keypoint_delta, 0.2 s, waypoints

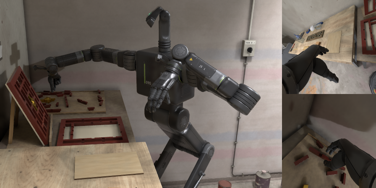R -577 602 1979, 0 100 0, -14 0 99, 28, tips 15 25 125, 24 68 126, 6 68 125, -10 40 66, -22 39 60. L 81 416 1182, 0 100 0, 70 0 72, 96, tips 15 12 123, 21 -106 124, 4 -106 125, -13 -107 122, -28 -104 102. Base. Camera 1497, 1 30 95, 100 -2 0

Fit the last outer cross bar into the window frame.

R498518498498500515502500484t500509500i500489500m500492500r500500500l500500500 L500500500501500500501500500 B500500500
